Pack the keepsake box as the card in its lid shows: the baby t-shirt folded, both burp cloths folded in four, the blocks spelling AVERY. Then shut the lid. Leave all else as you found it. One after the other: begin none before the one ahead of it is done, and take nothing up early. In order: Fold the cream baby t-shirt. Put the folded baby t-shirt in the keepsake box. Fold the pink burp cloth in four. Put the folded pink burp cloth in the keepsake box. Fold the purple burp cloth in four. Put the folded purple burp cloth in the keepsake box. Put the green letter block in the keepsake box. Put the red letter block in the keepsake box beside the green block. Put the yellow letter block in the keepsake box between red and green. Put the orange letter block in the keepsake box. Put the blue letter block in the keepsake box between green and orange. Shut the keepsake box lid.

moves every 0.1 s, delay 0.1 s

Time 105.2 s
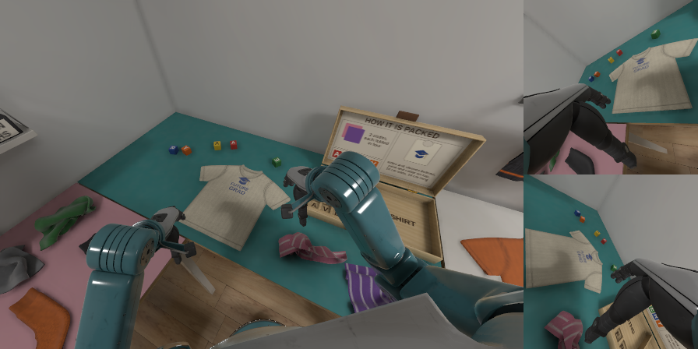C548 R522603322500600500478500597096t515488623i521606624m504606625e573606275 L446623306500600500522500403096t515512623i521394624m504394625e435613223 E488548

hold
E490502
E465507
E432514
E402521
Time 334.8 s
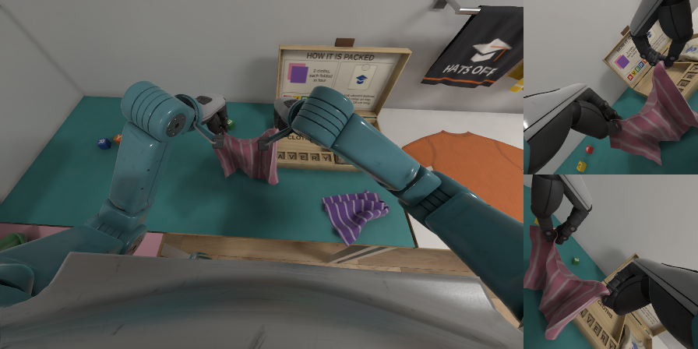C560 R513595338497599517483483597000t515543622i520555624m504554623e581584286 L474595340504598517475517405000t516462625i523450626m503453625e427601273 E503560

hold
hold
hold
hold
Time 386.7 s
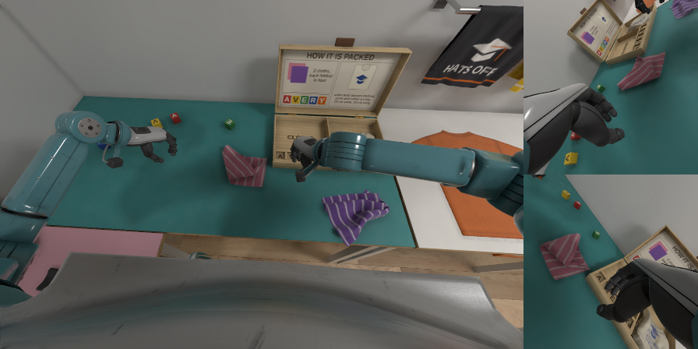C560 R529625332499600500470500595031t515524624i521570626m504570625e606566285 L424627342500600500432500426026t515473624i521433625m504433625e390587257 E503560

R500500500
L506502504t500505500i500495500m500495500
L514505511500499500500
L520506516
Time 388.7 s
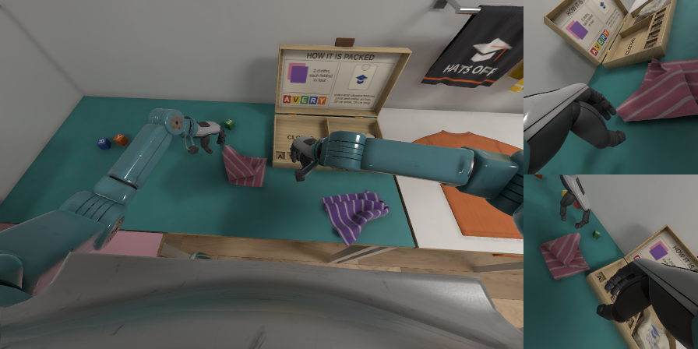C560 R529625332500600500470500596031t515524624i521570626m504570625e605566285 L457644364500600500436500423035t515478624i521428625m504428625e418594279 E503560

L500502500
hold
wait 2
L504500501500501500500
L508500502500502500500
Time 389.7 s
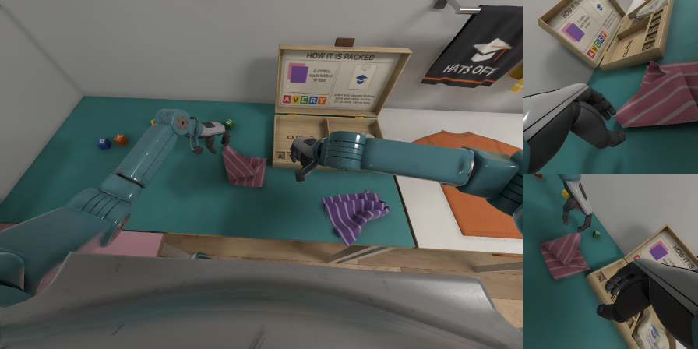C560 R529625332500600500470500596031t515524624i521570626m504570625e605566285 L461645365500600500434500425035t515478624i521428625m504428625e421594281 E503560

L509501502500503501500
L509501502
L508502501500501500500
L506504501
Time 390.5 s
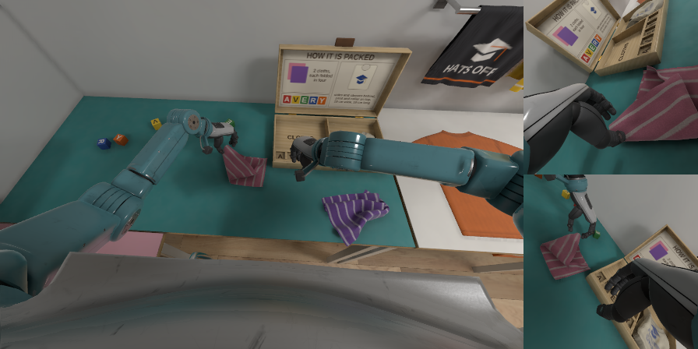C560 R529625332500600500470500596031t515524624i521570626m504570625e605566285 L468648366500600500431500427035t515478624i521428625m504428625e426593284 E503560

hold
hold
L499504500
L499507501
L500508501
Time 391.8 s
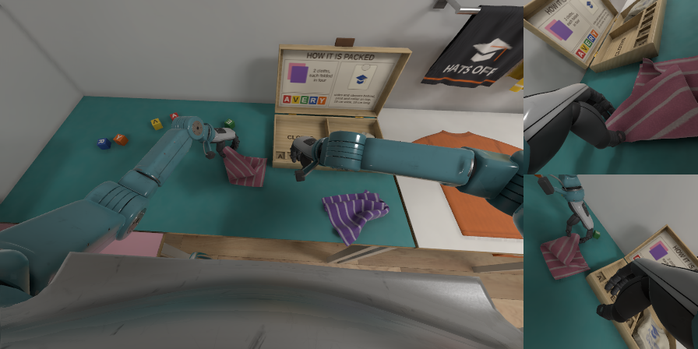C560 R529625332500600500470500596031t515524624i521570626m504570625e605566285 L468654367500600500431500427035t515478624i521428625m504428625e428593284 E503560

hold
Lt500494500i500505500m500505500
hold
Li500505500m500505500
Lt500495499m500502499
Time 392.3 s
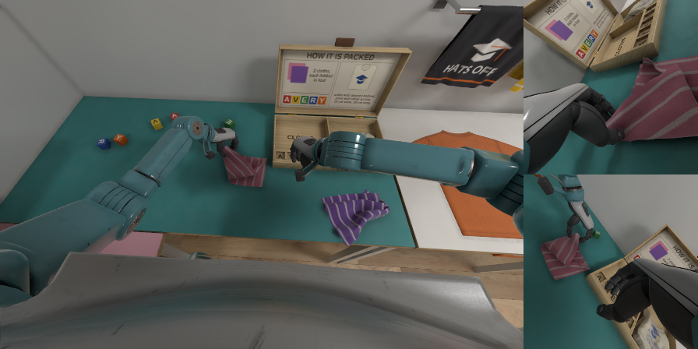C560 R529625332500600500470500596031t515524624i521570626m504570625e605566285 L468654367500600500431500427027t515474625i521432625m504432625e428593284 E503560

Lt501490498i500506499m500503499
Lt501485496i500509497m500505498
Lt501486496i500509497
Li500506498m500504499
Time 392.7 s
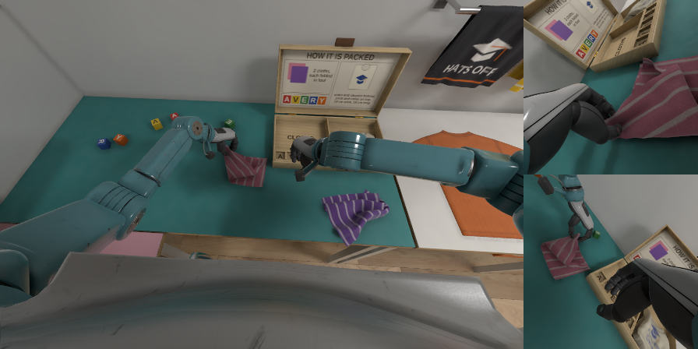C560 R529625332500600500470500596031t515524624i521570626m504570625e605566285 L468654367500600500431500427009t516462622i521440624m504437624e428593284 E503560

hold
Lt500497499i500502500m500502500
Li500503500m500502500
Lt500496499m500502500
Li499504499m500502500
Lt500495499i499504499m500502500
Li500505499m500503500
Lt501494499
Lt501494498i500506498
Lt501493498m501503499
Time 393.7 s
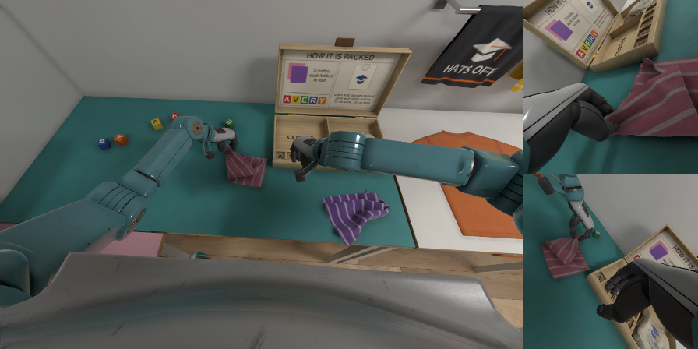C560 R529625332500600500470500596031t515524624i521570626m504570625e605566285 L468654367500600500431500427000t516458622i521443624m504442624e428593284 E503560

Li499507498
L502497499500502500500
L505491497500504499500t500492497m500503499
L507487496500504499500
L508486496500504500500m500503499
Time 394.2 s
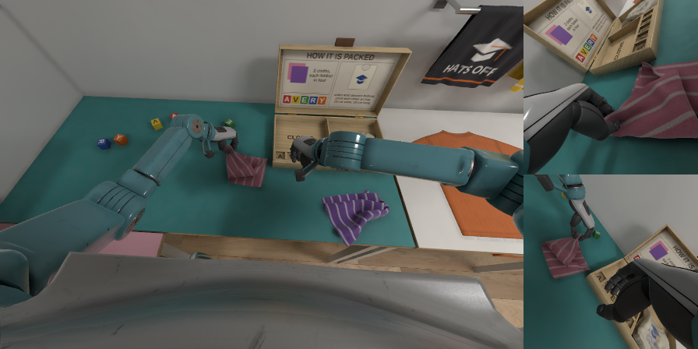C560 R529625332499600500470500596031t515524624i521570626m504570625e605566285 L469652366500600500429500430000t516458622i521443625m505443624e428593284 E503560

L510488495500506501500i500508497
L513491495501507501500m500503499
L515493495502507501500
L516493496502508501500
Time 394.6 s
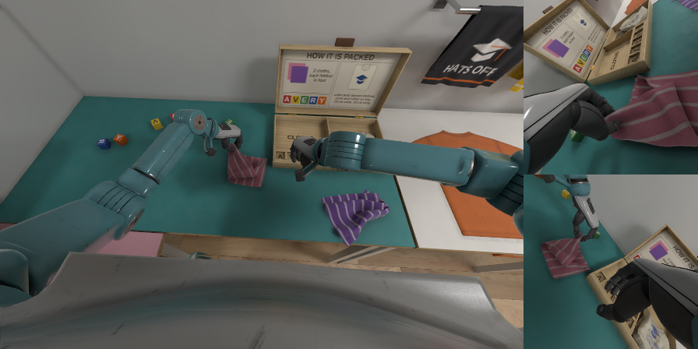C560 R529625332500600500470500596031t515524624i521570626m504570625e605566285 L474647364499600501423500436000t516458622i521443625m504443624e427593284 E503560

L516493495501508501500
L515494495501508501500
L515497495502508501500
L515501495502508501500
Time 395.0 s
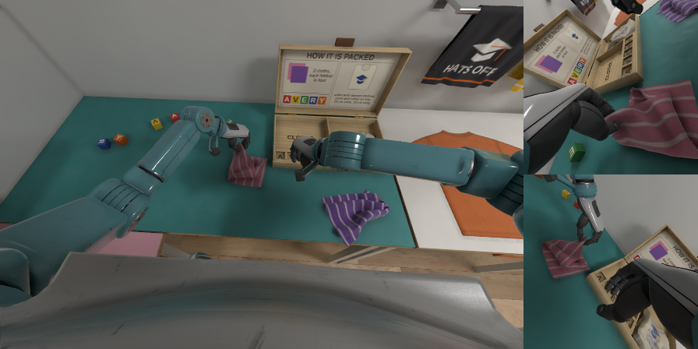C560 R529625332500600500470500596031t515524624i521570626m504570625e605566285 L481644362498600504416500446000t516458622i521443625m504443624e429593285 E503560

L515503495502507501500
L515503495502507501500
L515504495502508501500
L515504495502508501500
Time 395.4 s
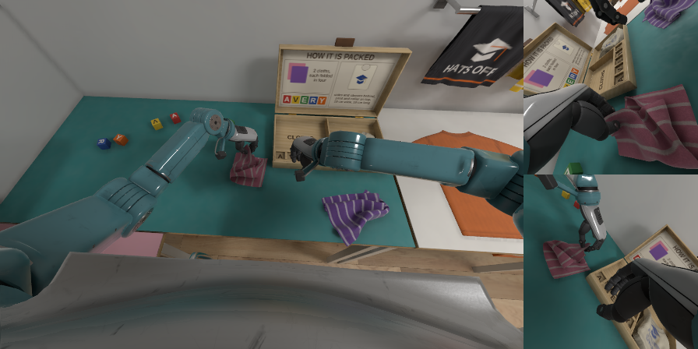C560 R529625332500600500470500596031t515524624i521570626m504570625e605566285 L487645360497600507410500456000t516458622i521443625m504443624e432593286 E503560

L512503496502506501500
L506501498
hold
hold
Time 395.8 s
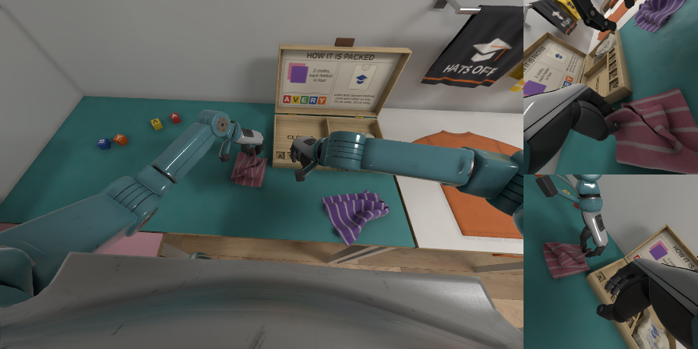C560 R529625332500600500470500596031t515524624i521570626m504570625e606566285 L491646359496599510407500462000t516458622i521443625m504443624e435593286 E503560

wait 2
R492504501502500500500t500499500i500501500m500501500e494502504 L499499502498499499500
R483507502504500501500 L498498503497499499500
R479508502505500501500 L497497504497498499500
R480509501504500501500 L497497503497498498500
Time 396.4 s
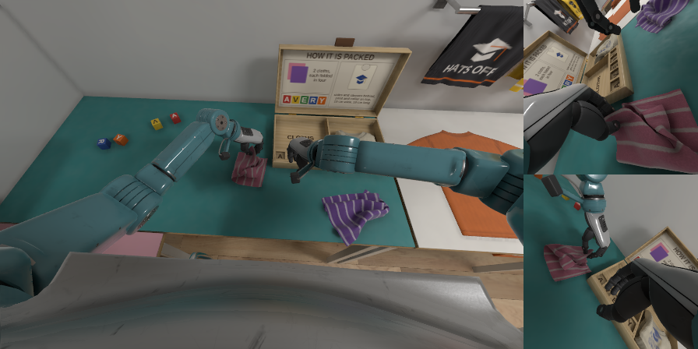C560 R525626333499600503470497595032t515523624i521571626m504571625e603567287 L491646360497600508408500461000t516458622i521443625m504443624e435592287 E503560

R481509501504500502500 L497497503497498498500
R480509502505500502500 L497497504497498499500
R480509502505500501500 L497497504497498499500
R480509502505500501500 L497497504496498499500
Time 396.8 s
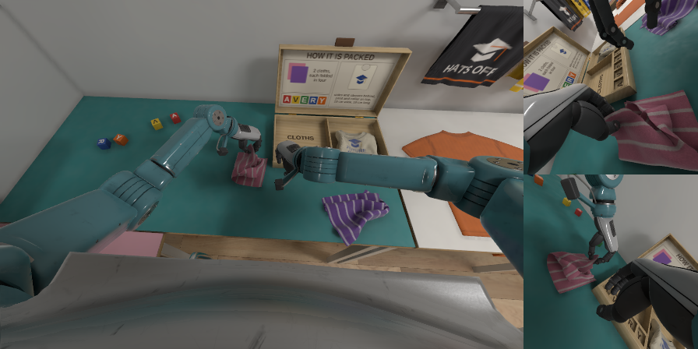C560 R517630334497600509470490595033t515523624i521571626m504571625e596573288 L490645361499600503409500459000t516458622i521443625m504443624e435591289 E503560

R480511502505500501500e483510502 L497497504496498498500
R480512503505500501500 L498498504497499498500
R479513504504500502500 L498499504497499498500
R479514504504500502500 L497498505497498499500
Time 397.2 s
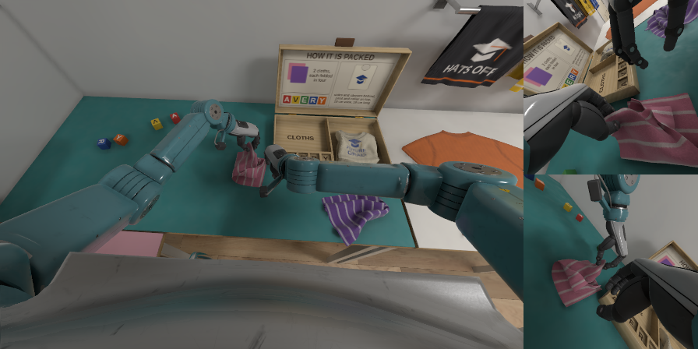C560 R508634335496599516471483594033t515523624i521571626m504571625e588578288 L489644362502600498410501456000t516458622i521443625m504443624e436589291 E503560

R480514504505500501500 L497497505496498499500
R481513504504500501500 L498498504496499498500
R488507502503500501500 L498499502
R496502501
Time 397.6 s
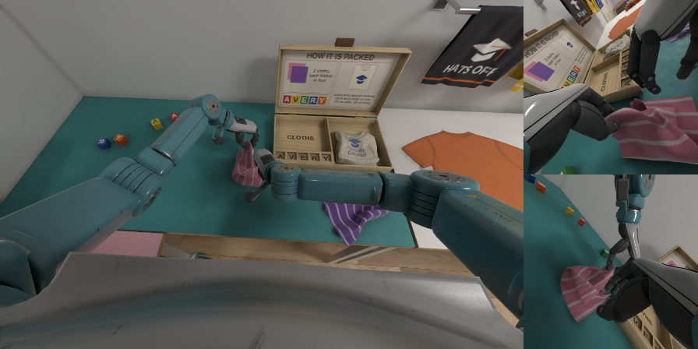C560 R499640337494597522471477593033t515523624i521571626m504571625e580584287 L488643364504600492411500454000t516458622i521443625m504443624e437586294 E503560

R500500500 L500500500
hold
R499500501t500501500i500498500m500499500
R497503504499499500500m500498500
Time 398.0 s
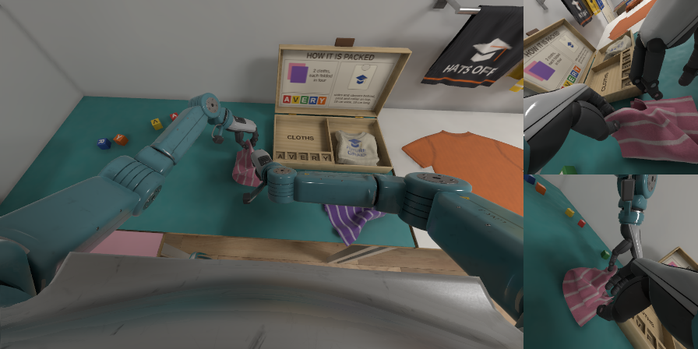C560 R498641337493597524471476593033t515523624i521571626m504571625e578584287 L487643364505600492411500454000t516458622i521443625m504443624e437586294 E503560

R494506506498498500500
R493508508497497500500
R493508508497497499500
R493508508498498499500t500501500e490495506
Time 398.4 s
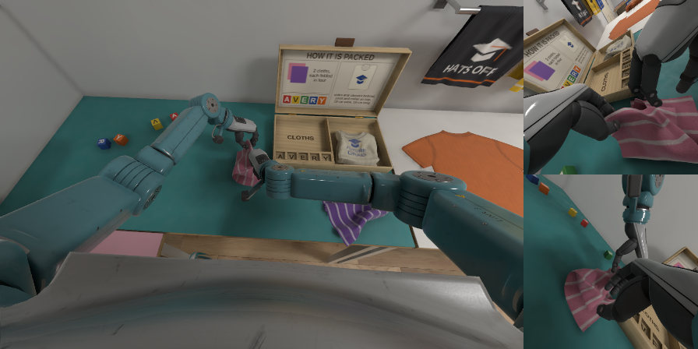C560 R496643340493598521469478592030t515524624i521569626m504569625e576584288 L487643364504600492411500454000t516458622i521443625m504443624e437586294 E503560

R493509508498498500500
R495509507498498500500
R497509505
R498509504499499499500
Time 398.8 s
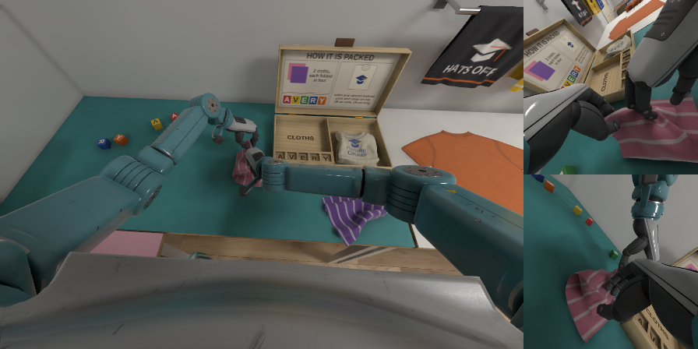C560 R493647343493598517466481592029t515525624i521569626m504569625e572583290 L487643364504600492411500454000t516458622i521443625m504443624e437586294 E503560

R497509503
R498510503498499500500
R500510502
R501506501499500500500
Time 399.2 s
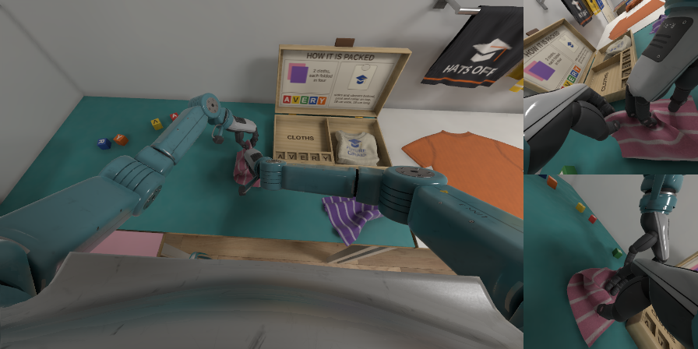C560 R492651344494599515464483592029t515525624i521569626m504569625e569583290 L487643364504600492411500454000t516458622i521443625m504443624e437586294 E503560

R500502500
hold
hold
Rt500503500i500495500m500497500
Ri500496499m500499499
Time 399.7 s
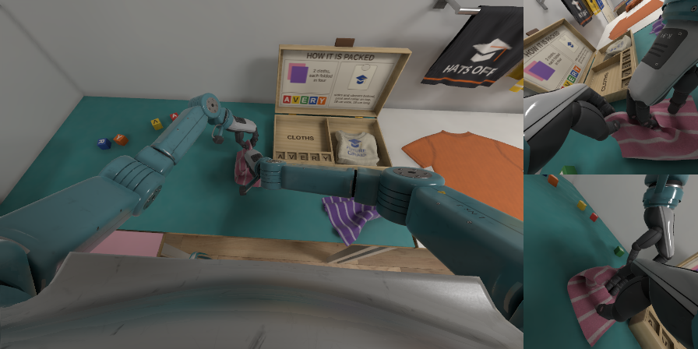C560 R492653345494599514464484592029t515525624i521569626m504569625e568584290 L487643364504600492411500454000t516458622i521443625m504443624e437586294 E503560

Rt501509498i500493498m500497499
Rt501515496i500490497m500495498
Rt501515496i500491498m500494499
hold
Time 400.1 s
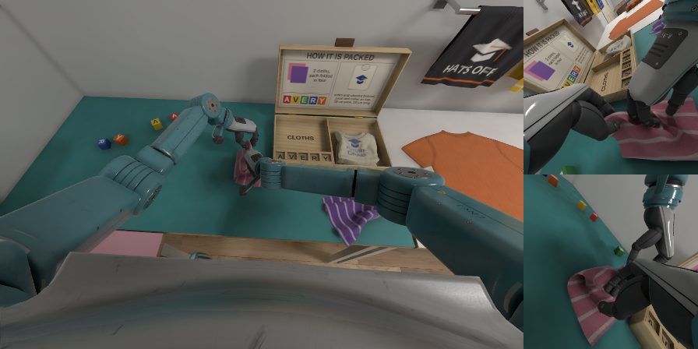C560 R492653345494599514464484592016t516533623i521562624m504566624e568584290 L487643364504600492411500454000t516458622i521443625m504443624e437586294 E503560

Rt501506498i500496499m500497499
Ri500497499m500497499
Rt500503500m500497500
Ri500497500
Rt500503500
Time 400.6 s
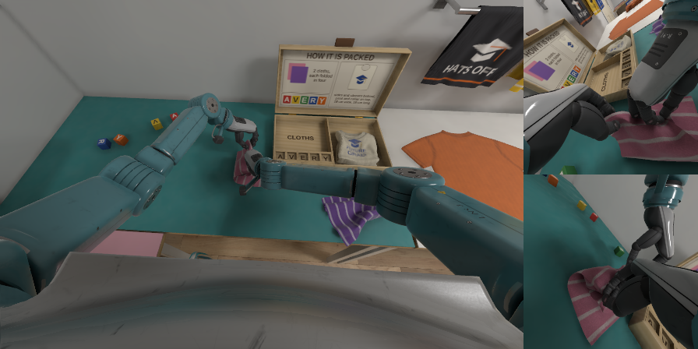C560 R492653345494599514464484592000t516544620i521555623m504559623e568584290 L487643364504600492411500454000t516458622i521443625m504443624e437586294 E503560

Rt500504499i499496499m500498500
Rt500505499i499495499m500497500
hold
Ri500494498
Rt501506498i500493498m500498500
Rm500498500
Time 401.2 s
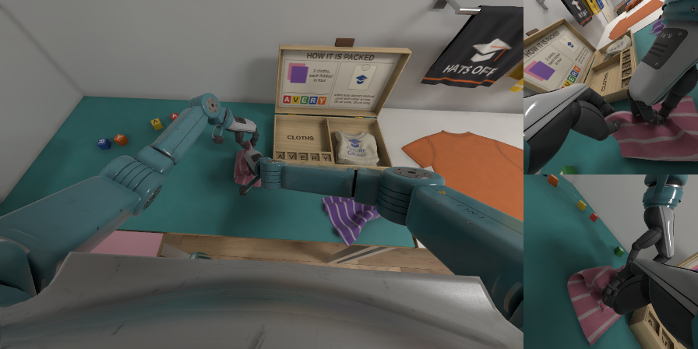C560 R492653345494599514464484592000t515545621i521554624m504555624e568584290 L487643364504600492411500454000t516458622i521443625m504443624e437586294 E503560

R500500500499500499500 L500501500
R500499500497500498500t501502499i500497498m500501500 L500507502498499499500
R499497500495500497500t500495502i500502500m500504501 L501512503496499498500
R500498500495499498500t500484503i500511501m500511502 L502513502496500499500
R501499499496499498500t500482503i500514502m500513502 L502511500
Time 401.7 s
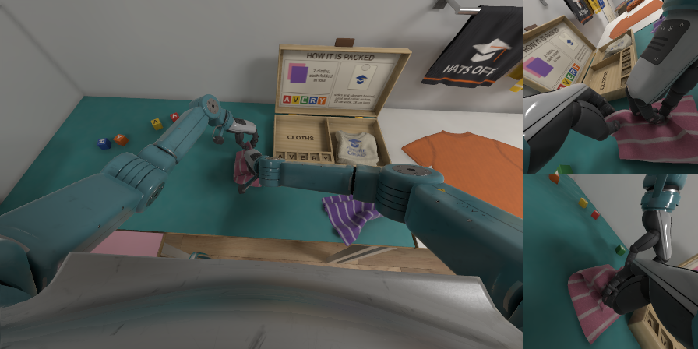C560 R492652344496599510464489593000t515544622i521554624m504555624e567582291 L488646365506599489411500454000t516458622i521443625m504443624e440584296 E503560

Ri500512501m500510501 L502507500500500500500
hold
Rt500497500 L500500500
hold
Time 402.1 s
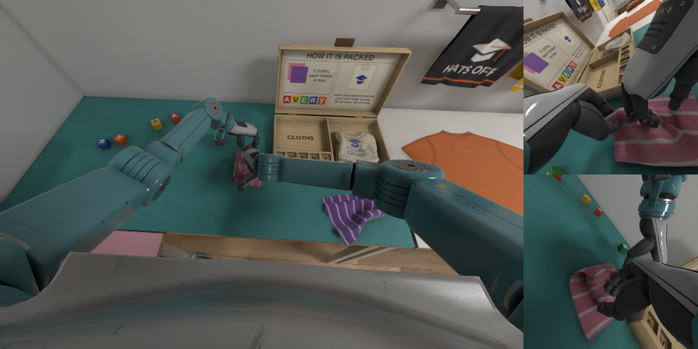C560 R492652344498600507463493593026t515527625i521568625m504568626e567581292 L488649365506599488411500454000t516458622i521443625m504443624e443582297 E503560

hold
hold
R500502500
R500505500
R500506500
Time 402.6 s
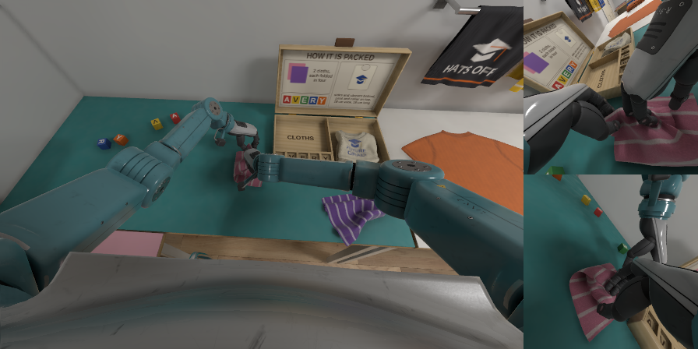C560 R492652344498600507463493593028t515526625i521568625m504568626e567581292 L488649365506599488411500454000t516458622i521443625m504443624e442582297 E503560

R500506500
R499506500
R500506500
R500500500
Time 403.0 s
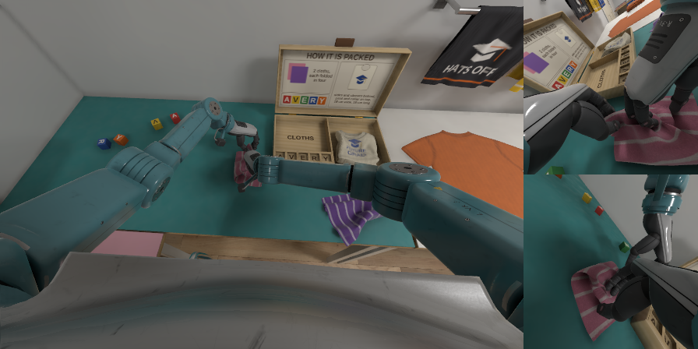C560 R492655344498600507463493593028t515525625i521568625m504568625e566582291 L488649365506599488411500454000t516458622i521443625m504443624e442582297 E503560

hold
hold
Rm500501500
hold
hold
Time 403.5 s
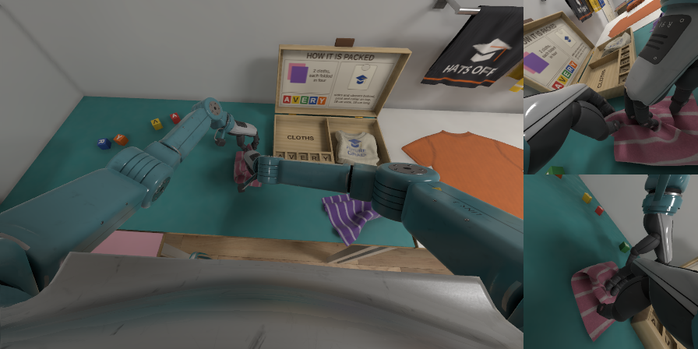C560 R492655344498600507463493593028t515525625i521568625m504568625e566582291 L488649365506599488411500454000t516458622i521443625m504443624e442582297 E503560

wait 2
R500501500
hold
R500501500
hold
R500502500t500502500i500499500
Rt500503499
Rt501509498i500495499m500498499
Rt501514497i500492498m500496499
R500501500t501514496i500491498m500495499
Rt501511497
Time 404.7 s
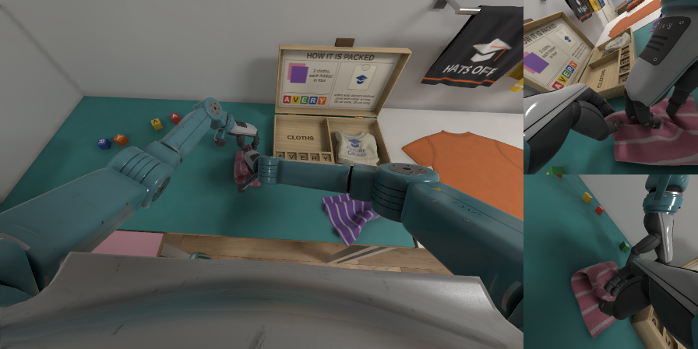C560 R492655344498600507463493593015t516535623i521563624m504566624e566583291 L488649365506599488411500454000t516458622i521443625m504443624e442582297 E503560

Rt500507498i500495499m500496500
hold
R500502500t500504499i500496499m500496499
Rt500505499i500495499m500496499
R501502500499501500500m500496499
R501501500
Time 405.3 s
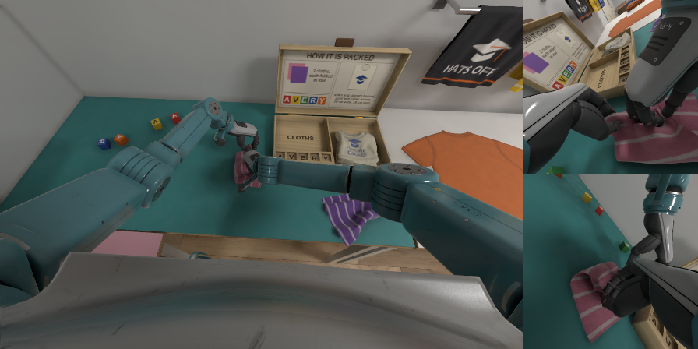C560 R492655344498600507463493593004t516541621i521558623m504562624e565583291 L488649365506599488411500454000t516458622i521443625m504443624e442582297 E503560

Rt500506498i499495498m500496499
R500502500
hold
Ri500495499
Rt500507498
hold
Rm500497500
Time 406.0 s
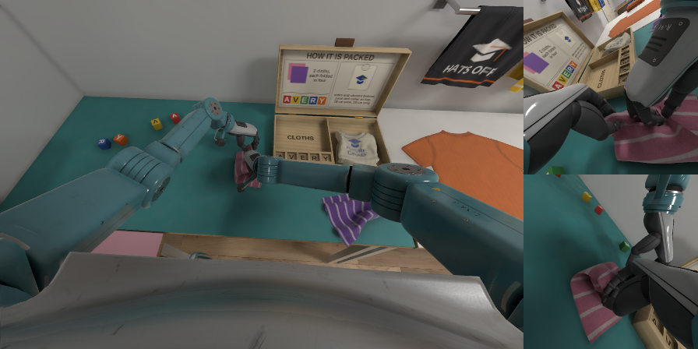C560 R492655344498600506464493593002t516542622i521557624m504560623e565583291 L488649365506599488411500454000t516458622i521443625m504443624e442582297 E503560

Ri500494498m500496500
R501501500t500507497
Rt500508497
Ri499494498
hold
Rm501496499
hold
R501500498501500500500 L501500499500501500500
R502496497502501501500 L502500499500503500500
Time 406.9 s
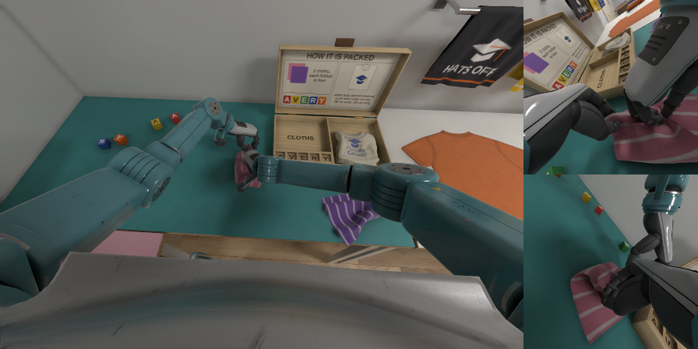C560 R492655344498600507464493593001t516542622i520557624m504558624e565583291 L488649365506599488411500454000t516458622i521443625m504443624e442582297 E503560

R502494497502502501500i500493498 L503500498500504500500
R501493497502503501500t501508497 L504500498500504500500
R502495495502505501500 L505500495500505499500
R503498492502508501500 L508501493501508498500
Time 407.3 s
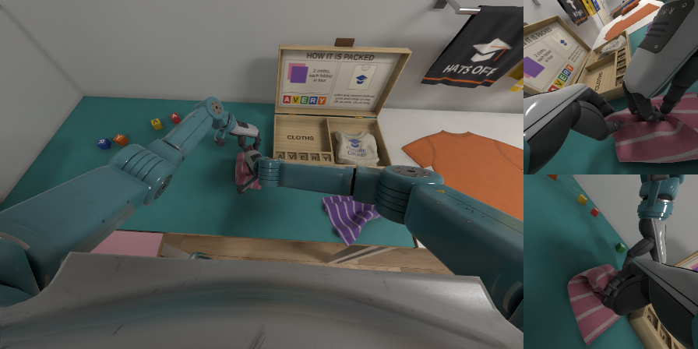C560 R493652343497599510467489594000t516542622i521556624m505557624e568583290 L490649364506599487409500459000t516458622i521443625m504443624e444581298 E503560

R504499489503510501500t501509497 L510502491501509498500
R504500489503511500500 L510502491501510498500
R504501489503511500500m500497499 L510502491500510498500
R504500489503511501500i500493497 L510501491500510498500
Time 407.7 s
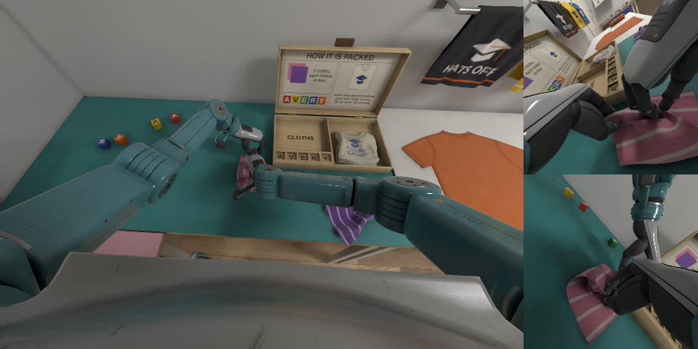C560 R495652339497599514482485597000t516542622i521556624m505557624e568587287 L494649360507599488404503472000t516458622i521443625m504443624e446581298 E503560

R503500493502508501500 L507501494500507498500
R501500497501503500500
L500500499500500500500
hold
